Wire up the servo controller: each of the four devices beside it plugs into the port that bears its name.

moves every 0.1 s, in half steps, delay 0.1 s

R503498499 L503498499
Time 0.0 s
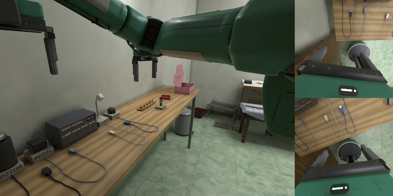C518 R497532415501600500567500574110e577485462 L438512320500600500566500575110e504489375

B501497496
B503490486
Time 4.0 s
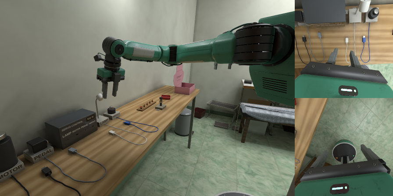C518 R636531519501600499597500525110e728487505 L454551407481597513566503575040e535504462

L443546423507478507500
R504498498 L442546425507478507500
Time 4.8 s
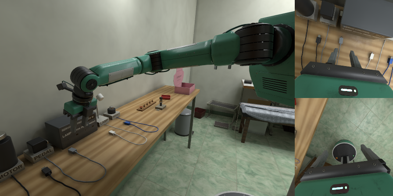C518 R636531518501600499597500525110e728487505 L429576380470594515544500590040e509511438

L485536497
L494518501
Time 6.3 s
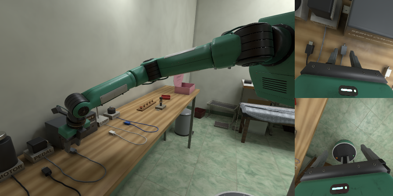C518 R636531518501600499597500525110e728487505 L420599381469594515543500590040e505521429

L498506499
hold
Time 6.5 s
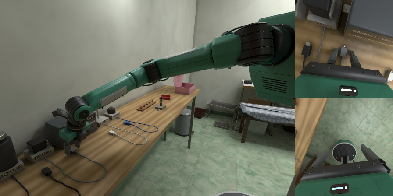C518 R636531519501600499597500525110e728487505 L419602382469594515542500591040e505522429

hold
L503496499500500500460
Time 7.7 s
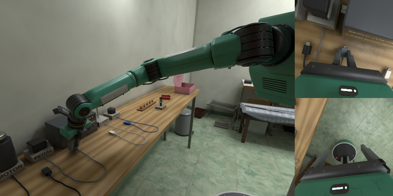C518 R636531518501600499597499525110e728487505 L421598384469594514543500590019e506520431

L557480587500510500500
L550492584500510500500
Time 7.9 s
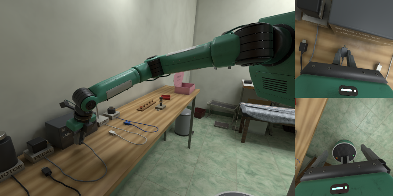C518 R637531518501600499597499525110e728487505 L426594391469594515545500589019e511517439

L529502565
L508504546
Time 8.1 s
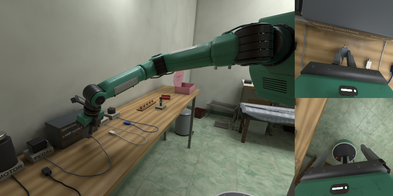C518 R637531519501600499597500525110e728487505 L432593400470594516549500587019e517515446

L498504525
L495500511
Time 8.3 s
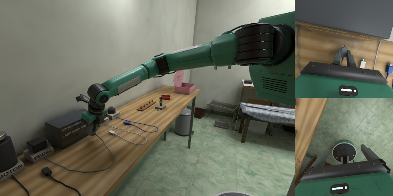C518 R636531519501600499597500525110e728487505 L433594405470594516549500587019e519515448

L496496502
hold
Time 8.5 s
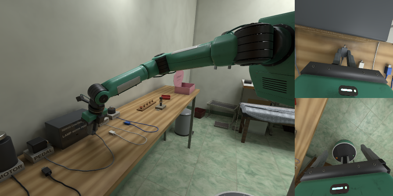C518 R636531518501600499597499525110e728487505 L432594407470594517549500587019e520515448

L501496498
hold
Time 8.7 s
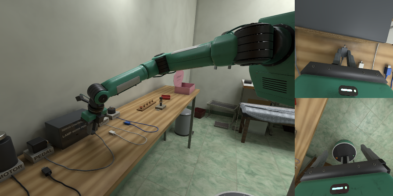C518 R636531518501600499597500525110e728487505 L431594407470594517549500587019e519515448

hold
L494496501500502500500
L485494504
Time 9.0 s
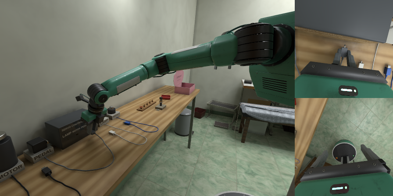C518 R636531519501600499597500525110e728487505 L431594407470594517549500587019e519515448

L482494505
L484494506
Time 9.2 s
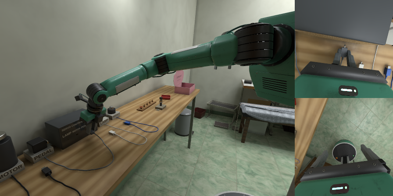C518 R637531519501600499597500525110e728487505 L430594407471594517550500587019e518515447

L487496506501500503500
L487496508
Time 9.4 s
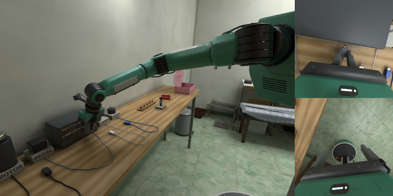C518 R636531518501600499597500525110e728487505 L428594408471594517550500587019e518515447

L486496507
L482496509
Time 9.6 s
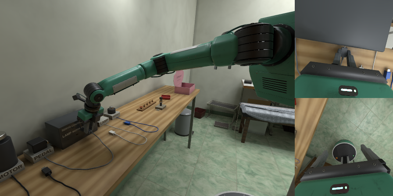C518 R637531518501600499597500525110e728487505 L427594409471594517550500587019e517515446

L481496511
L477496513
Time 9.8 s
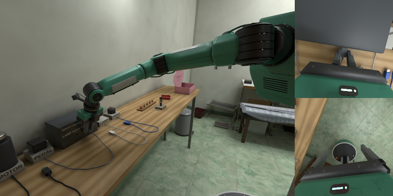C518 R637531518500600499597500525110e728487505 L426594409472595516550500587019e517515446

L481496511
hold
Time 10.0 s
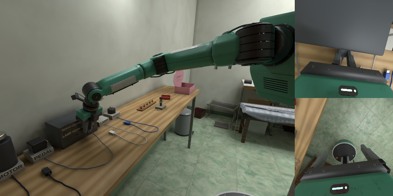C518 R637531518500600499597500525110e728487505 L426594409472595516550500587019e516515445

hold
L493496503
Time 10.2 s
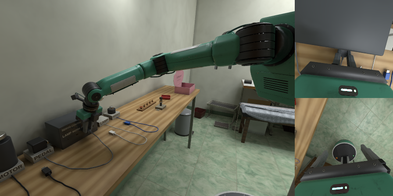C518 R637531518500600499597500525110e728487505 L426594409472595516550500587019e516515445

L504496498
L505496496
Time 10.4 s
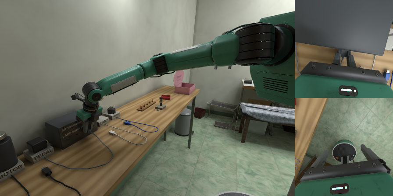C518 R637531519501600499597500525110e728487505 L426594409471594516550500587019e516515445

hold
hold
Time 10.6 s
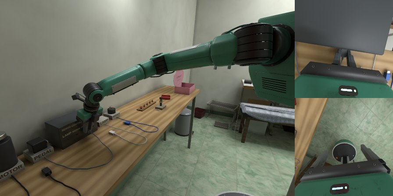C518 R636531519501600499597499525110e728487505 L425594409470594517550501587019e517515446

hold
hold
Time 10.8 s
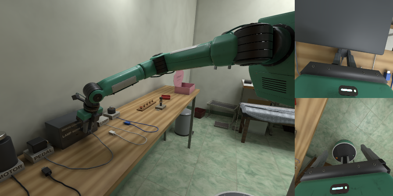C518 R636531519501600499597500525110e728487505 L426594409470594517550500587019e517515446

hold
L504494498500500500521
hold
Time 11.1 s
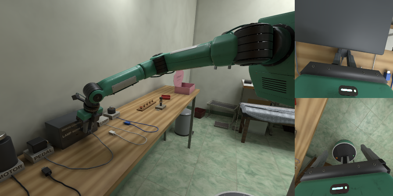C518 R636531519501600499597500525110e728487505 L426594409470594517550500587019e517515446

hold
hold
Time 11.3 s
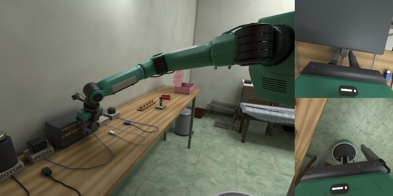C518 R636531519501600499597500525110e728487505 L426593409470594517550501587040e517514446

L508488498
L517468497
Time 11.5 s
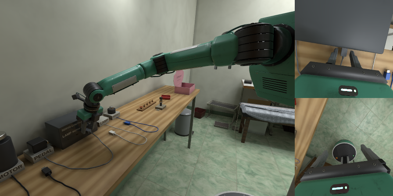C518 R637531518501600499597500525110e728487505 L426593409470594517550500587040e517514446

L534450496
L555440496500502500500
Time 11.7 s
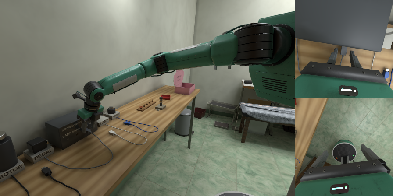C518 R636531519501600499597499525110e728487505 L427591409470594517550500587040e518513447

L575450502500504500500
L589468511500504500500
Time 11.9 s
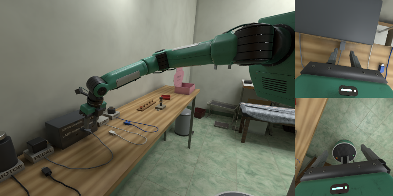C518 R636531518501600499597499525110e728487505 L432585409470594517550500586040e521509451

L593490519501504498500
R501498498 L594508525501504498500
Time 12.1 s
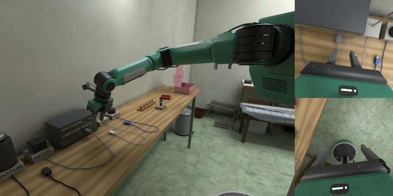C518 R637531518501600499597500525110e728487505 L441581410470594518552501586040e526506456

L576522522499504497500
L551534517
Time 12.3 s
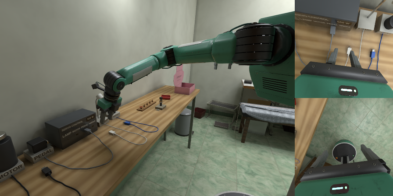C518 R637531519501600499597500525110e728487505 L451582412470594518553500585040e533505460

L527534511
L508522506
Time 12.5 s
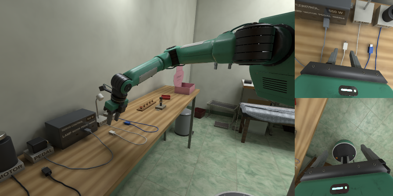C518 R637531519501600499597500525110e728487505 L457585414471594518554500584040e537506463

L501510503
hold
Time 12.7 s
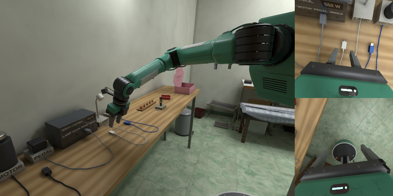C518 R636531519501600499597500525110e728487505 L458588415471594518554500584040e538507463

hold
hold
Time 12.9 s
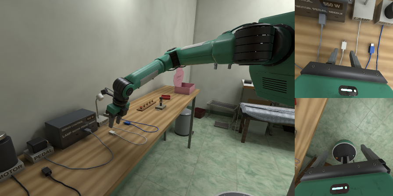C518 R636531519501600499597500525110e728487505 L458589415471594518554500584040e538508463

L499508502
L491530506
L484546509
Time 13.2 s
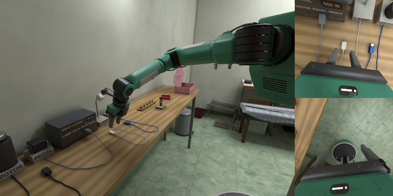C518 R637531519501600499597500525110e728487505 L457589415471594518554500584040e538508463

L481552511
L484544509501502503500
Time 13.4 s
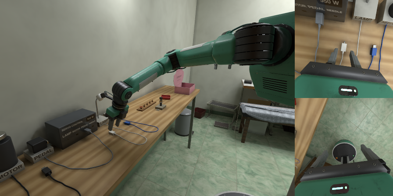C518 R637531519501600499597500525110e728487505 L456595417472594518554500584040e537511462

L494528506
L498512503
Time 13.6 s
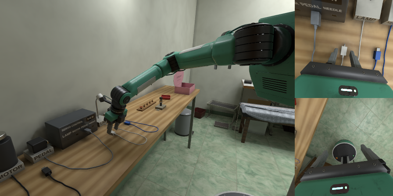C518 R636531519501600499597500525110e728487505 L454600418471594518554500584040e536514461

hold
hold
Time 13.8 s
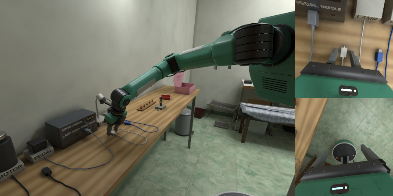C518 R636531519501600499597500525110e728487505 L453602418471594519554500584040e536515460

hold
L501498498500500500460
hold
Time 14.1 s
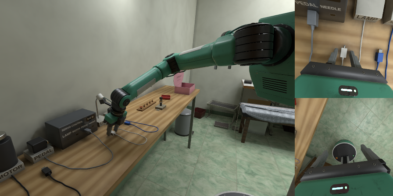C518 R636531519501600499597500525110e728487505 L453602418471594519554500584040e536515460

hold
hold
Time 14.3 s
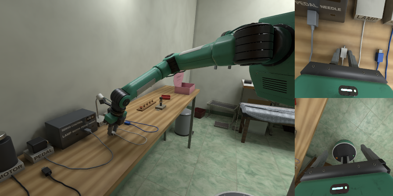C518 R636531519501600499597500525110e728487505 L453602418471594519554500584020e536515460

hold
hold
L502482497
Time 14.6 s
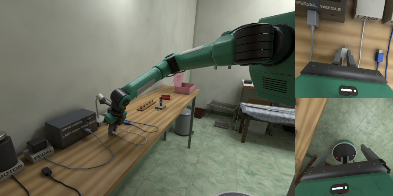C518 R636531519501600499597500525110e728487505 L453602418471594519554500584019e536515460

L498456492
L484434477
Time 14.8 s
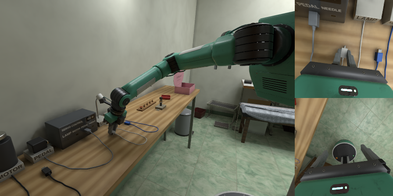C518 R636531519501600499597500525110e728487505 L453600418471594519554500584019e536515460

L464426454500498500500
L446436433500496500500
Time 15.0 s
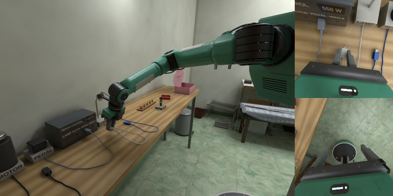C518 R637531519501600499597500525110e728487505 L451593415471594519554500584019e534511460

L434460419500496500500
L427482412500496500500
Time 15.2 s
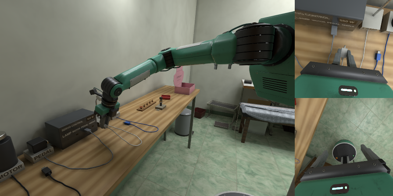C518 R637531519501600499597500525110e728487505 L444586408471594518553500585019e528508457

L424498413500496500500
L426508419500496500500
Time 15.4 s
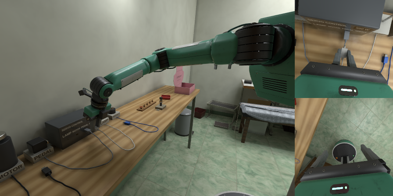C518 R636531518501600499597500525110e728487505 L436586399471594517552500586019e520508450

L432520433501496503500
L446526452
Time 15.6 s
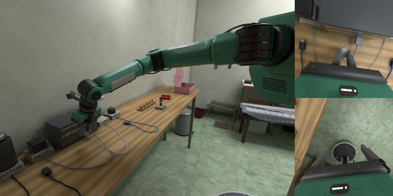C518 R636531518501600499597500525110e728487505 L428587391471594517551500586019e512510442

L463530475
L479522495
